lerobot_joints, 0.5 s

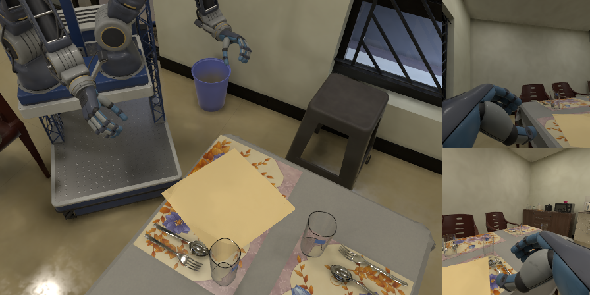R joints -36 11 -11 135 6 -36 53, 659 106 243, 42 68 -60, 91 -34 24, 40, tips 13 13 104, 18 65 105, 3 66 105, -10 66 102. L joints 83 33 -9 135 102 88 -120, 409 486 173, 85 -25 -46, -49 -72 -50, 41, tips 13 -12 104, 18 -65 105, 3 -66 105, -11 -66 102. Torso joints 407. Camera 1345 150 937, -60 19 -77, 28 96 2
{"right_j1.pos": -36.2, "right_j2.pos": 11.3, "right_j3.pos": -10.7, "right_j4.pos": 134.7, "right_j5.pos": 6.3, "right_j6.pos": -36.2, "right_j7.pos": 52.6, "right_grip.pos": 50, "right_thumb_x.pos": 12.6, "right_thumb_y.pos": 12.6, "right_thumb_z.pos": 104.5, "right_index_x.pos": 17.6, "right_index_y.pos": 65.2, "right_index_z.pos": 105.4, "right_middle_x.pos": 3.4, "right_middle_y.pos": 66.2, "right_middle_z.pos": 105.4, "right_ring_x.pos": -10.5, "right_ring_y.pos": 66.4, "right_ring_z.pos": 102.4, "left_j1.pos": 83.4, "left_j2.pos": 33.0, "left_j3.pos": -8.7, "left_j4.pos": 134.9, "left_j5.pos": 102.4, "left_j6.pos": 88.3, "left_j7.pos": -119.7, "left_grip.pos": 50, "left_thumb_x.pos": 12.7, "left_thumb_y.pos": -12.4, "left_thumb_z.pos": 104.5, "left_index_x.pos": 17.6, "left_index_y.pos": -65.2, "left_index_z.pos": 105.4, "left_middle_x.pos": 3.4, "left_middle_y.pos": -66.0, "left_middle_z.pos": 105.4, "left_ring_x.pos": -10.5, "left_ring_y.pos": -66.3, "left_ring_z.pos": 102.3, "t1.pos": 407.0}

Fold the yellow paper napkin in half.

{"right_j1.pos": -34.5, "right_j2.pos": 23.3, "right_j3.pos": -5.8, "right_j4.pos": 122.9, "right_j5.pos": -21.3, "right_j6.pos": -36.9, "right_j7.pos": 45.9, "right_grip.pos": 39, "right_thumb_x.pos": 12.7, "right_thumb_y.pos": 15.1, "right_thumb_z.pos": 104.5, "right_index_x.pos": 17.6, "right_index_y.pos": 62.1, "right_index_z.pos": 105.4, "right_middle_x.pos": 3.4, "right_middle_y.pos": 62.0, "right_middle_z.pos": 105.4, "right_ring_x.pos": -10.5, "right_ring_y.pos": 62.4, "right_ring_z.pos": 102.4, "left_j1.pos": 68.7, "left_j2.pos": 40.7, "left_j3.pos": -2.5, "left_j4.pos": 115.7, "left_j5.pos": 100.3, "left_j6.pos": 82.2, "left_j7.pos": -132.5, "left_grip.pos": 40, "left_thumb_x.pos": 11.7, "left_thumb_y.pos": -14.8, "left_thumb_z.pos": 104.5, "left_index_x.pos": 17.6, "left_index_y.pos": -61.8, "left_index_z.pos": 105.4, "left_middle_x.pos": 3.5, "left_middle_y.pos": -61.6, "left_middle_z.pos": 105.4, "left_ring_x.pos": -10.5, "left_ring_y.pos": -63.3, "left_ring_z.pos": 102.3, "t1.pos": 407.0}
